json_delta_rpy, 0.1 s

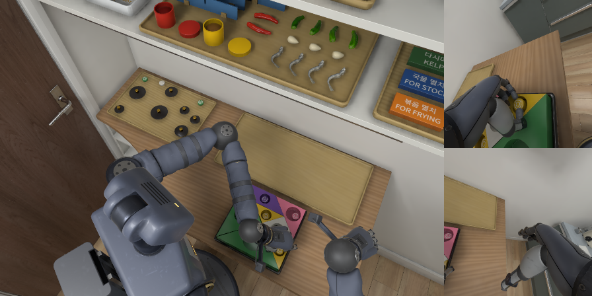R 492 -260 1077, 0 0 -100, 100 0 0, 96, tips 15 -12 123, 21 106 124, 4 106 125, -13 107 122, -28 104 102. L 385 -134 854, 0 0 -100, -86 50 0, 11, tips 17 -29 107, 18 -65 108, 7 -45 63, -10 -43 56, -22 -42 51. Base. Camera 91 -295 2043, 26 44 -86, 84 -55 -3

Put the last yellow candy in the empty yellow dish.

{"left": {"grip": 0.16, "thumb": {"thumb_x": 0.0, "thumb_y": 1.1, "thumb_z": 0.2}, "index": {"index_x": 0.2, "index_y": -1.0, "index_z": -0.1}}}
